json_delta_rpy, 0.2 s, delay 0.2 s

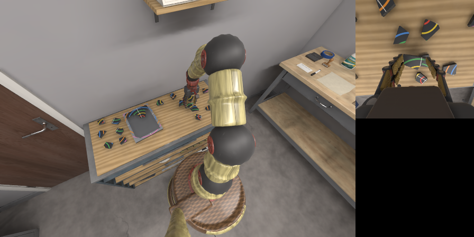R 542 -193 80, 0 -1 -100, -5 -100 1, 68. Base. Camera 39 159 870, 46 -23 -86, -44 -90 0

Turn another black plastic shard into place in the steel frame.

{"arm": {"position": {"x": 16.1, "y": 54.9, "z": -0.5}, "rotation": {"roll": 0.0, "pitch": 0.0, "yaw": -15.5}, "grip": 0.47}}
